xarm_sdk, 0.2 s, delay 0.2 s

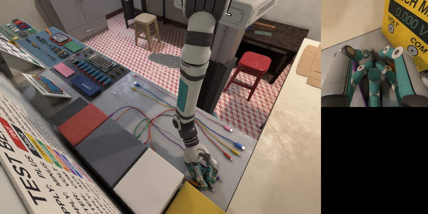R 517 417 13, 30 78 -55, 38 -62 -68, 24, tips 0 -29 146, 28 -9 147, 7 8 146, 12 -17 93, -10 -4 146. Base. Camera 717 393 669, -40 -44 -80, -72 70 -3
arm.set_servo_cartesian([516.7, 416.6, 13.0, -128.6, -29.1, 0.4])
arm.set_gripper_position(131)
arm.move_thumb(0.0, -28.7, 146.3)
arm.move_index(27.8, -8.9, 147.0)
arm.move_middle(7.0, 7.9, 146.1)
arm.move_ring(12.4, -17.3, 93.0)
arm.move_little(-9.8, -4.2, 146.1)
base.move(0.0, 0.0, 0.0)

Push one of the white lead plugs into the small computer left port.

arm.set_servo_cartesian([516.5, 416.8, 12.0, -128.7, -29.1, 0.4])
arm.set_gripper_position(124)
arm.move_thumb(0.0, -28.8, 146.3)
arm.move_index(28.1, -9.0, 147.4)
arm.move_middle(0.0, 7.9, 145.2)
arm.move_ring(12.3, -17.3, 93.2)
arm.move_little(-7.1, 2.6, 145.1)
base.move(0.1, 0.1, 0.0)
